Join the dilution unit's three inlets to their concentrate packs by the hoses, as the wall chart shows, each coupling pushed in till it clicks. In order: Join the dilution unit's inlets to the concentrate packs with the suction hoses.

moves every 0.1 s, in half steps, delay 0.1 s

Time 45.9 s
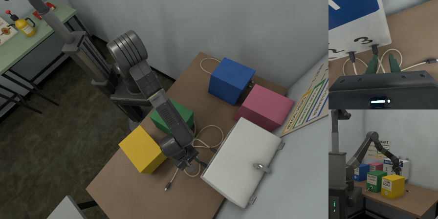C564 R505702258540588473424515437029e456587338

R444508469497554505500
R444508469497554505500
R445510467499556506500
R445512467499556506500
R444512469499554506500
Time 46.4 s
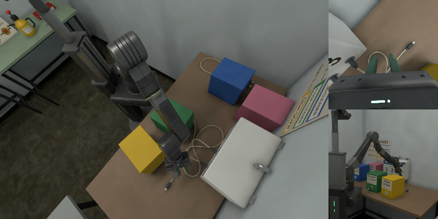C564 R490704249516589458402509482029e457588336

R444512469499554506500
R444512469499556506500
R445516472499554506500
R448520474499550506500
R456528477500546504500
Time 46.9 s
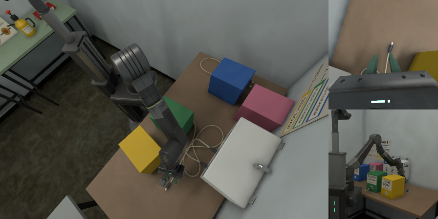C564 R475708240489589457405503532029e458594329

R464536483500538504500
R476544489501524503500
R487546494502512501500
R492538498500506500500
R496524503
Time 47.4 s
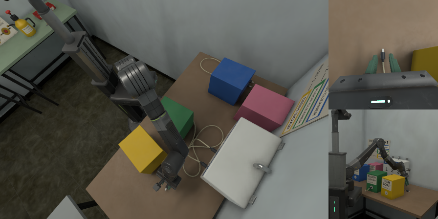C564 R467719235474589463419500558029e460604320

R498508504
hold
R499498502500500500500
hold
R500506500500502500500
R501520498500506500500
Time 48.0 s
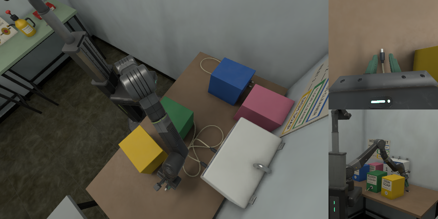C564 R467723235473589464419500559029e461606319

R502534496500508500500
R501538498
R500534500500502500500
R499526502
R499520502
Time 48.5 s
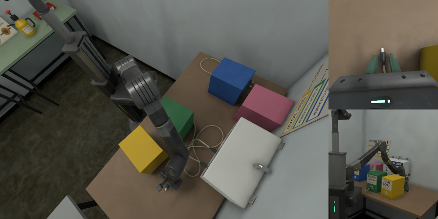C564 R467732234471589465422500563029e463613315

R497516501
R497512501
R498510504
R498508504
R499506502
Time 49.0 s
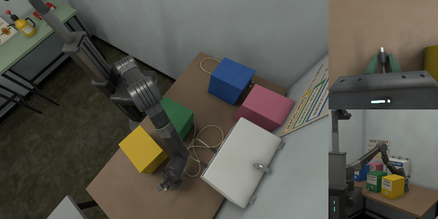C564 R467736234472589465422500563029e464616314

R499504502
hold
hold
R499504502500500500471
hold
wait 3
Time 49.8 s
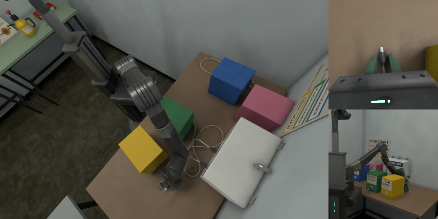C564 R467736234471589465422500563019e464616313

hold
R497496501
R494476499
R486452493504496497500
R472434485509490495500
R456428477511484494500
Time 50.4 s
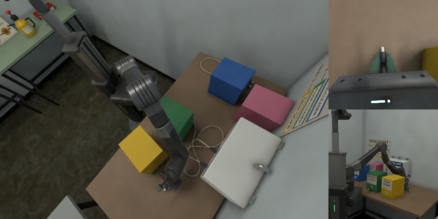C564 R466732233473590465421500562016e462613314

R439432469517478492500
R425438471519474493500
R415446478517470492500
R410454495513466491500
R405466513508466493500
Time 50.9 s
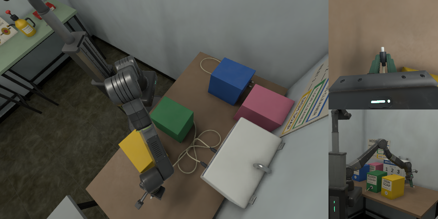C564 R449715226485596474410498543016e447604314

R402478529503466495500
R405488542501466494500
R409494552496468494500
R415496559494468495500
R418498566493468497500
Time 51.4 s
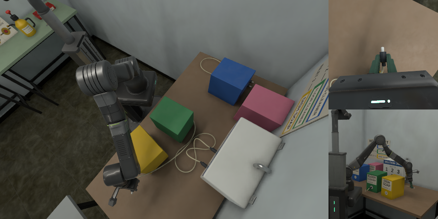C564 R424710234500597474401504513016e429593320

R423500570491468496500
R428502574492468494500
R431502580492468494500
R438506586491468496500
R449508591491468496500
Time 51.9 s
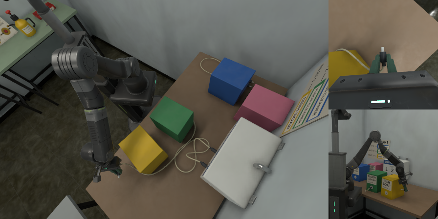C564 R403710253514594468402509483016e413584329

R463510598491468496500
R478512603492470498500
R495514606493470501500
R512514605493470501500
R527516603494472504500
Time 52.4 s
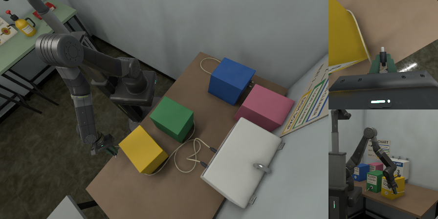C564 R394713279526590465411508456016e402578339

R537518599494476504500
R545520592494478504500
R550522577496480505500
R551528555496482505500
R547532527496488503500
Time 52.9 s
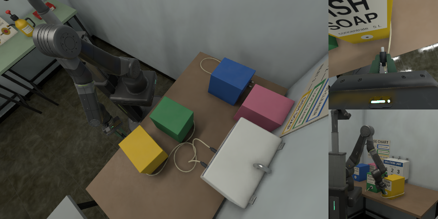C564 R404719304530589466422502437016e402576345

R540530503500492500500
R530524492500496500500
R520516490
hold
hold
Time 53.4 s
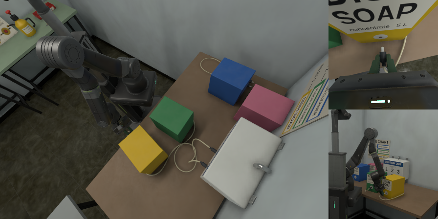C564 R413726306531589467427500432016e403580336

hold
hold
R502500501
hold
R509500495
R517500488
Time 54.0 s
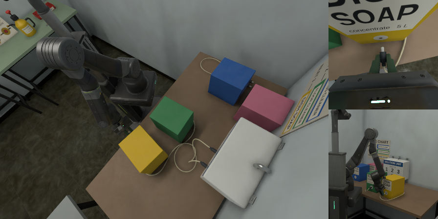C564 R413726305531589466427500432016e403580336

R519500487
R518500486
R514498489
R511498490
R511500490
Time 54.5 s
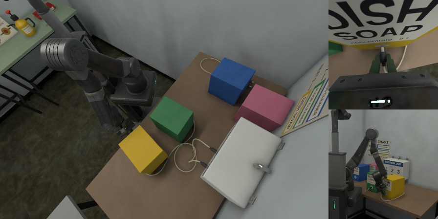C564 R418726302531589467427500432016e407581335

R511500490
R517498483
R522500477498500499500
R521500479
hold
